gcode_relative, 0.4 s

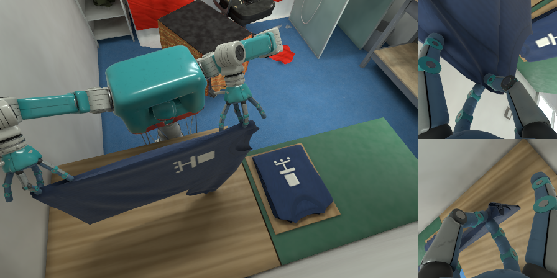R 454 -445 500, 62 -5 -79, -78 5 -62, 0, tips 0 -8 121, 75 0 122, 0 4 119, -84 0 118. L 491 174 499, 63 -4 -78, -77 6 -63, 1, tips 0 2 122, 75 0 122, 0 -12 124, -75 0 122. Base. Camera 837 -105 1132, -46 21 -86, 41 91 0

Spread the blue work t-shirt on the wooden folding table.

T1 G91 G1 X-37.4 Y2.6 Z13.8 A-0.1 B-0.9 C0.0 S0.0
T2 G91 G1 X-37.2 Y1.9 Z14.1 A0.2 B-1.1 C0.0 S0.0
